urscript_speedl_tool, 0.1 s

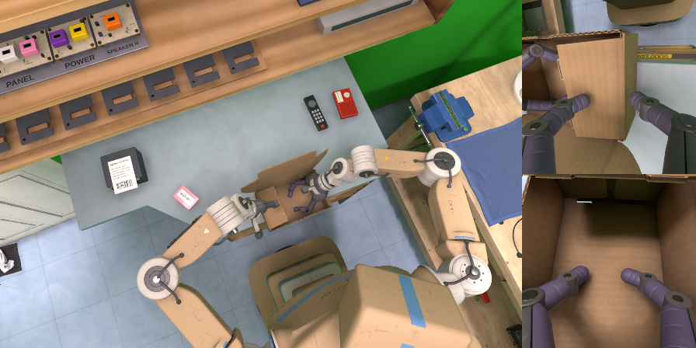R 123 1191 208, -59 77 -25, -37 2 93, 34, tips 0 -30 145, 0 21 144. L 26 1123 166, 38 92 14, -86 40 -32, 42, tips 0 30 146, 0 -29 146. Base. Camera 2087, 1 97 25, 100 -1 0

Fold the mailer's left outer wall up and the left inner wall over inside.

speedl(in_tool([-0.004, 0.000, -0.003, 0.01, 0.02, 0.01]), a=5) # right
rq_move(170) # right
set_thumb([0.000, 0.000, 0.000]) # right
set_index([0.000, 0.000, 0.000]) # right
speedl(in_tool([0.003, 0.018, 0.110, -0.15, -0.01, -0.01]), a=5) # left
rq_move(162) # left
set_thumb([0.000, 0.000, 0.000]) # left
set_index([0.000, 0.000, 0.000]) # left
set_base([0.000, 0.000, 0.00])
